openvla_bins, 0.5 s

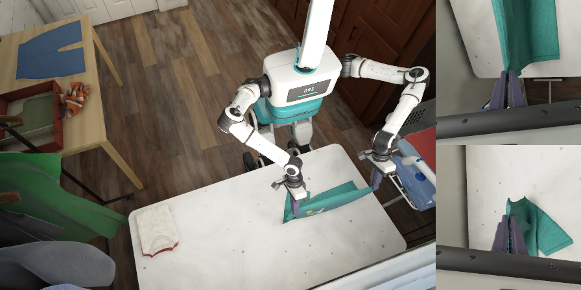R 337 288 1206, 18 80 57, -22 -53 82, 4. L 702 185 1240, 17 80 57, -21 -54 82, 5. Base. Camera 2115, -7 -51 -86

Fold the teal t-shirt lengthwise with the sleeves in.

122 114 139 125 127 125 0 122 111 142 124 128 124 13 128 128 128
